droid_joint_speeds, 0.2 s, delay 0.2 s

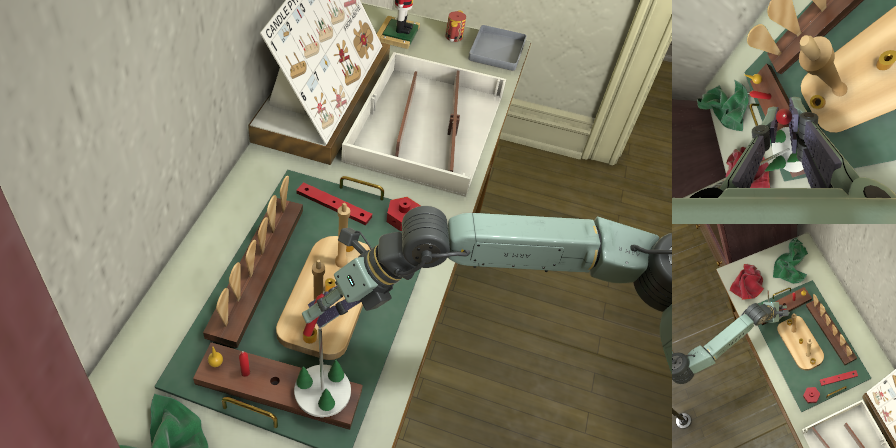R joints 87 103 -90 89 -72 50 50, 797 -350 927, 64 8 -77, -57 -62 -54, 13. Torso joints 607. Base. Camera 732 327 1910, 4 -66 -75, -100 -9 3

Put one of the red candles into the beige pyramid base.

[-0.32, 0.23, -0.32, -0.07, -0.42, 0.21, 0.15, 1.00, -0.004, 0.000, 0.000, 0.00]
